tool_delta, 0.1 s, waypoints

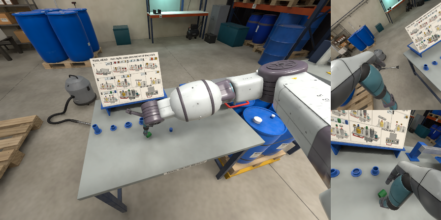R -100 572 440, -26 96 -8, 23 15 96, 32, tips 21 22 153, 21 94 154, 9 54 93. L -648 212 267, 0 100 1, 25 1 -97, 119, tips 21 14 152, 30 -130 154, 6 -130 154. Base. Head -14 44. Camera 646, 0 69 72, 100 0 0

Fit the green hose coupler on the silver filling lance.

R499501499505505490499t500501500i501500500m500500500 L500500500499500501500t500500500 B500500500 E498500
